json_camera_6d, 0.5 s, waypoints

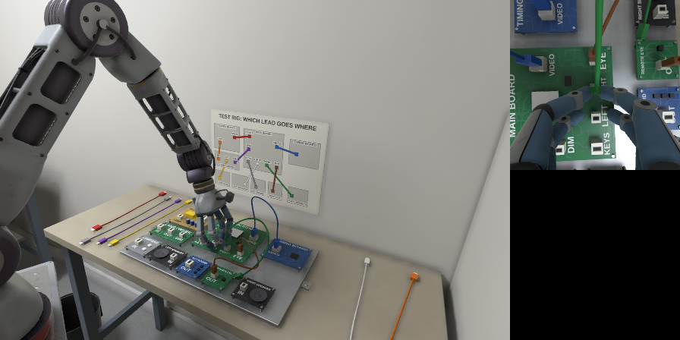R -99 200 831, 27 95 15, -49 26 -83, 5, tips 18 -9 145, 18 12 145, -18 25 147, -18 -24 147. Base. Camera 531, 3 -94 -35
{"arm": {"position": [-0.099, 0.200, 0.831], "rotation": [0.832, -0.151, -0.533, -0.486, 0.264, -0.833], "gripper": 0.005, "thumb": [0.018, -0.009, 0.145], "index": [0.018, 0.012, 0.145], "middle": [-0.018, 0.025, 0.147], "ring": [-0.018, -0.024, 0.147]}, "base": [0.000, 0.000, 0.000]}

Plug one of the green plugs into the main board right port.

{"arm": {"position": [-0.100, 0.212, 0.834], "rotation": [0.851, -0.086, -0.519, -0.483, 0.263, -0.835], "gripper": 0.000, "thumb": [0.019, 0.024, 0.121], "index": [0.018, -0.035, 0.107], "middle": [-0.018, 0.025, 0.147], "ring": [-0.018, -0.025, 0.147]}, "base": [0.000, 0.000, 0.000]}
